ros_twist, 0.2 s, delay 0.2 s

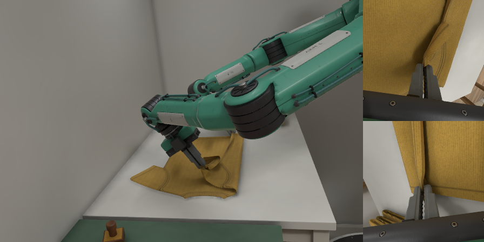R 578 -53 812, -54 -10 -84, 82 16 -55, 4. L 587 276 833, -53 -11 -84, -83 -16 54, 4. Base. Camera 242 1090 1259, 41 -86 -31, -91 -39 -12

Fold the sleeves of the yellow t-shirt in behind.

right_twist: {linear: {x: 0.012, y: 0.002, z: -0.005}, angular: {x: -0.02, y: 0.10, z: 0.00}}
right_gripper: {position: 0.003}
left_twist: {linear: {x: 0.024, y: 0.002, z: -0.027}, angular: {x: -0.02, y: 0.10, z: 0.00}}
left_gripper: {position: 0.001}
cmd_vel: {linear: {x: 0.000, y: 0.000}, angular: {z: 0.00}}
